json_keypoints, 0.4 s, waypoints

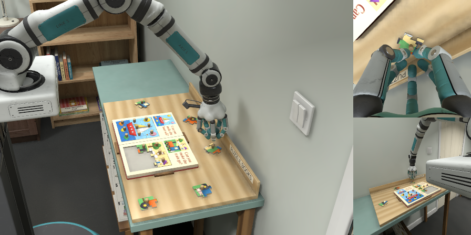R 697 -84 87, 12 0 -99, 99 0 12, 22, tips 0 -19 147, 18 -6 147, 11 15 146, -11 15 147, -18 -5 147. Base. Camera 228 -1215 911, 24 82 -53, 96 -27 1
{"arm": {"points": [682.8, -84.4, 206.6, 676.1, -84.0, 85.0, 717.4, -84.1, 89.8], "thumb": [0.0, -18.8, 146.8], "index": [17.8, -5.7, 147.1], "middle": [10.9, 15.2, 146.4], "ring": [-10.8, 15.4, 146.8], "little": [-17.7, -5.3, 146.8]}, "base": [0.0, 0.0, 0.000]}

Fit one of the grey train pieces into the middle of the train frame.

{"arm": {"points": [681.5, -84.4, 167.4, 675.2, -84.1, 45.8, 716.5, -84.2, 50.7], "thumb": [0.0, -18.2, 146.9], "index": [17.2, -5.3, 147.2], "middle": [10.5, 14.6, 146.4], "ring": [-10.8, 15.6, 146.7], "little": [-18.0, -5.4, 147.0]}}
